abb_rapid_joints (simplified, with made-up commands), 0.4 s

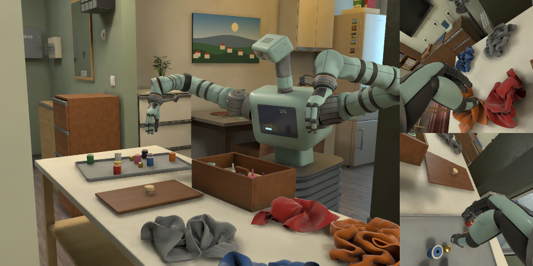R joints 86 104 -66 113 120 -59 19, 512 -340 165, 0 1 -100, 88 47 1, 37, tips 13 14 105, 18 64 105, 3 64 106. L joints 111 102 -75 110 113 -93 79, 520 386 262, 0 0 -100, -96 -28 0, 21, tips 12 -23 104, 18 -56 105, 3 -56 105. Torso joints 163. Base. Camera 1515 947 442, -69 -70 -17, -71 70 0
T_ROB_R: MoveAbsJ [85.8,103.8,-66.5,112.5,120.5,-59.2,18.7], v10, fine, tool0;
T_ROB_R: g_MoveTo 37.3;
T_ROB_R: Set_thumb [12.9,14.4,104.9];
T_ROB_R: Set_index [18.1,64.2,105.4];
T_ROB_R: Set_middle [2.9,64.3,105.9];
T_ROB_L: MoveAbsJ [110.7,101.8,-74.9,109.5,113.0,-93.3,78.9], v10, fine, tool0;
T_ROB_L: g_MoveTo 20.7;
T_ROB_L: Set_thumb [12.4,-22.7,104.1];
T_ROB_L: Set_index [17.6,-56.1,104.9];
T_ROB_L: Set_middle [2.9,-56.0,105.1];
Set_torso [162.8];
Set_base [0.0,0.0,0.0];

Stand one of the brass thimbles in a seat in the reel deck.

T_ROB_R: MoveAbsJ [78.8,110.6,-69.0,103.5,127.2,-53.6,4.1], v300, fine, tool0;
T_ROB_R: g_MoveTo 37.5;
T_ROB_R: Set_thumb [13.0,14.6,104.8];
T_ROB_L: MoveAbsJ [110.7,101.8,-74.9,109.5,112.9,-93.4,78.9], v10, fine, tool0;
T_ROB_L: g_MoveTo 21.0;
T_ROB_L: Set_thumb [12.8,-23.1,104.0];
